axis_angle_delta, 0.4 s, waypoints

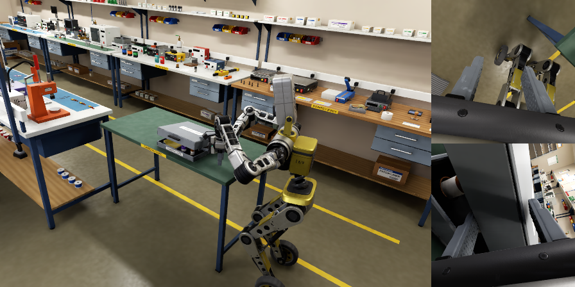R 593 -46 107, 96 -18 -20, 17 -20 97, 64. L 291 339 251, 0 0 -100, 26 -97 0, 51. Base. Camera -232 1607 1019, 36 -82 -44, -90 -42 5

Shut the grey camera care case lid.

right position: -0.3 0.5 -1.4; rotation: -0.97 0.25 -0.02 3.9; gripper: 6.4
left position: 0.0 0.0 0.0
